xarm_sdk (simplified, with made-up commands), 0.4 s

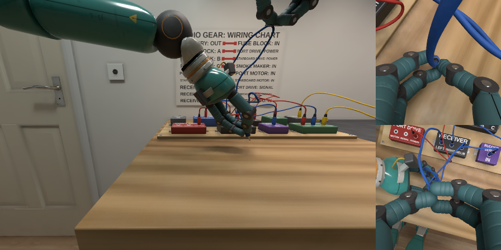R 457 -157 250, 39 14 -91, 30 -95 -2, 0, tips 0 -10 129, 12 -1 130, -12 -2 129. L 466 -126 56, 7 -66 -75, -88 -39 26, 0, tips 0 6 145, 12 -13 148, -12 -3 144. Base. Head 0 13. Camera 191 0 123, 98 0 -22, 0 -100 0
right.set_servo_cartesian([457.3, -157.4, 249.9, -178.8, -24.4, 16.8])
right.set_gripper_position(0)
right.move_thumb(0.0, -9.8, 128.6)
right.move_index(11.5, -0.5, 129.8)
right.move_middle(-11.5, -1.8, 129.2)
left.set_servo_cartesian([466.5, -125.9, 55.9, 160.9, -37.3, -54.2])
left.set_gripper_position(0)
left.move_thumb(0.0, 6.2, 145.2)
left.move_index(11.5, -13.4, 147.6)
left.move_middle(-11.5, -3.0, 144.3)
base.move(0.0, 0.0, 0.0)
head.move(0.0, 12.5)

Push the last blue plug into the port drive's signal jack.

right.set_servo_cartesian([458.6, -189.8, 251.6, -180.3, -22.0, 21.3])
right.set_gripper_position(3)
right.move_thumb(0.0, -7.7, 127.3)
right.move_index(11.5, -3.0, 128.6)
right.move_middle(-11.5, -3.1, 128.6)
left.set_servo_cartesian([474.5, -89.5, 110.2, 164.7, -32.1, -48.4])
left.move_thumb(0.0, -3.4, 140.8)
left.move_index(11.5, 0.3, 142.6)
left.move_middle(-11.5, -0.9, 143.7)
